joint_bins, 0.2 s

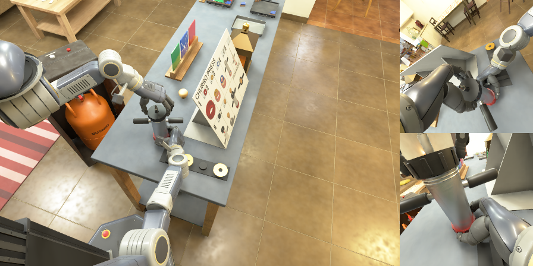R joints -40 40 -37 26 106 -25 -31, 350 340 20, -48 61 -63, 76 64 4, 59, tips 15 12 124, 23 87 128, 5 86 125, -10 43 56, -22 42 51. L joints -62 -44 87 119 60 -74 -22, 350 347 179, 0 0 -100, -95 30 0, 59, tips 16 -8 124, 23 -83 125, 6 -82 125, -10 -43 55, -22 -42 50. Torso joints 714. Base. Camera 309 -202 874, 19 50 -84, 95 -31 3

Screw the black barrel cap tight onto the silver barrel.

128 128 128 128 128 128 128 118 128 128 128 128 128 128 128 128 128 128 128 128 128 128 128 96 105 146 93 192 111 43 118 128 128 128 128 127 128 128 128 128 128 128 128 128 128 128 128 128 128 128
